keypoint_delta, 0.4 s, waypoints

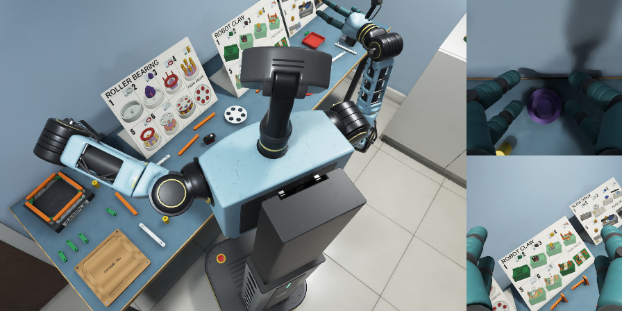R 330 560 906, -39 10 92, 86 39 32, 112, tips 19 -66 131, 19 66 131, -19 66 131, -19 -66 131. L -572 962 674, -43 82 38, 66 0 75, 48, tips 19 32 131, 19 -32 131, -19 -32 131, -19 32 131. Base. Camera 1030, 0 84 54, 100 0 0

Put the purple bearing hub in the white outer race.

R500521500500500500499500500 L500521500503500503497500496t500500500i500500500m500500500r500500500 B500500500
